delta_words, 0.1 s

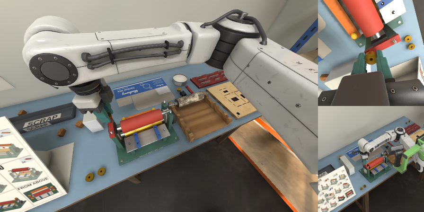R -180 300 211, 0 100 0, 5 0 -100, 24. Base. Head -25 50. Camera 474, 0 76 64, 100 0 0

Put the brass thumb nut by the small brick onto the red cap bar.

R down 2 close 24 B500500500
